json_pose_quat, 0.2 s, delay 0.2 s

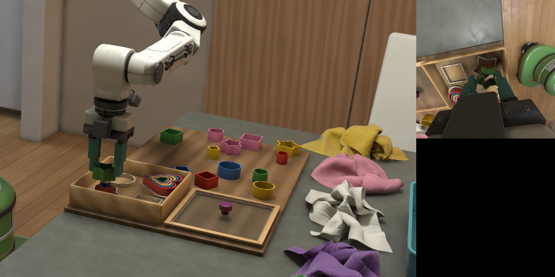R 658 -285 94, 0 0 -100, -99 -15 1, 46. Base. Camera 1385 -1466 643, -37 87 -32, 90 42 11
{"arm": {"position": [0.658, -0.285, 0.094], "rotation": [0.003, 0.759, -0.652, -0.001], "gripper": 0.046}, "base": [0.000, 0.000, 0.000]}

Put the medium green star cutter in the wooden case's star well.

{"arm": {"position": [0.659, -0.285, 0.090], "rotation": [0.003, 0.759, -0.652, 0.000], "gripper": 0.043}, "base": [0.000, 0.000, 0.001]}
